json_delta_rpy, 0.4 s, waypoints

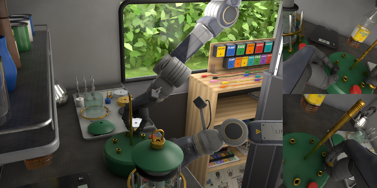R 527 -94 74, 2 0 -100, 59 -80 1, 8, tips 23 40 122, 23 58 124, 7 67 126, -10 43 56, -22 42 51. L 550 26 64, 22 -81 -55, -97 -25 -1, 9, tips 19 -29 124, 18 -61 124, 6 -44 73, -10 -40 64, -21 -39 58. Base. Camera 859 524 503, -45 -80 -40, -87 50 0

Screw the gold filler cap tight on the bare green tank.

{"right": {"position": {"x": -2.8, "y": -3.5, "z": -3.5}, "rotation": {"roll": -0.3, "pitch": 1.8, "yaw": 30.4}, "grip": 0.17, "thumb": {"thumb_x": -2.4, "thumb_y": -4.2, "thumb_z": 0.3}, "index": {"index_x": 0.0, "index_y": 4.6, "index_z": 0.7}, "middle": {"middle_x": -0.1, "middle_y": 2.3, "middle_z": -0.1}, "ring": {"ring_x": -0.1, "ring_y": 0.2, "ring_z": -0.2}, "little": {"little_x": 0.4, "little_y": -0.2, "little_z": 0.2}}, "left": {"position": {"x": 0.2, "y": 0.7, "z": -12.7}, "rotation": {"roll": 1.4, "pitch": 1.0, "yaw": 0.4}, "grip": 0.10, "thumb": {"thumb_x": -4.2, "thumb_y": -0.7, "thumb_z": -0.2}, "index": {"index_x": -2.3, "index_y": -3.8, "index_z": 1.0}, "middle": {"middle_x": 0.0, "middle_y": 0.0, "middle_z": 0.1}, "ring": {"ring_x": -0.1, "ring_y": -0.1, "ring_z": -0.5}, "little": {"little_x": 0.9, "little_y": 0.1, "little_z": -0.7}}, "base": {"forward": 0.1, "left": 0.0, "turn_left": 0.0}}
